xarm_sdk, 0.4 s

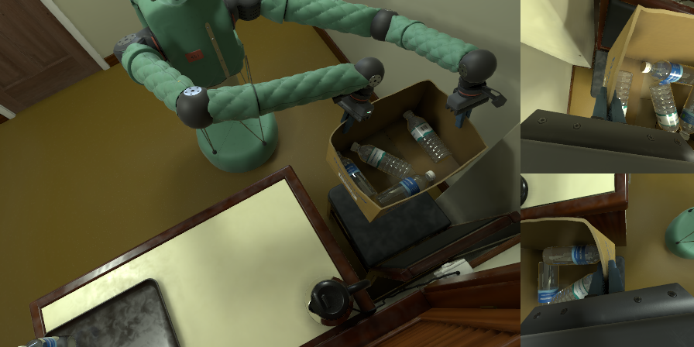R 741 285 1042, 19 -44 -88, -97 -19 -12, 6. L 913 601 1042, 31 -8 -95, -5 -100 6, 4. Camera 1184 -66 2092, -39 3 -92, 44 88 -16
right.set_servo_cartesian([741.5, 284.9, 1042.4, -172.2, -27.6, -82.4])
right.set_gripper_position(50)
left.set_servo_cartesian([913.1, 601.1, 1041.8, 176.1, -18.5, -1.4])
left.set_gripper_position(32)

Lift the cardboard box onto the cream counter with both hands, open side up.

right.set_servo_cartesian([737.2, 203.5, 1105.2, -168.8, -28.1, -83.8])
right.set_gripper_position(0)
left.set_servo_cartesian([907.8, 520.0, 1104.4, 173.8, -20.0, -0.9])
left.set_gripper_position(0)
